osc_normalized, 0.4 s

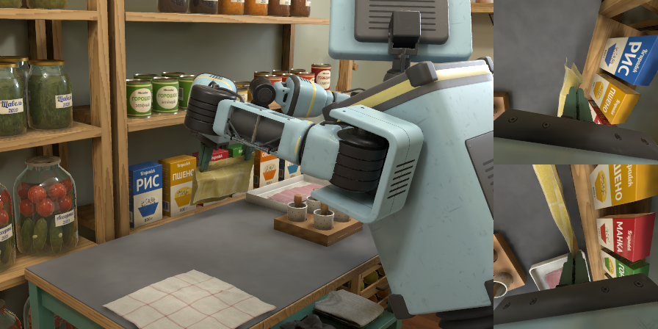R 650 -103 171, 26 0 -96, 96 1 26, 2. L 649 78 173, 26 0 -97, 97 0 26, 2. Base. Camera -467 1154 575, 64 -72 -25, -74 -67 3

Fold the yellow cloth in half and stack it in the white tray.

[0.000, 0.000, 0.000, 0.000, 0.000, 0.000, 0.92, 0.000, 0.000, 0.000, 0.000, 0.000, 0.000, 0.94, 0.011, -0.441, -0.002]
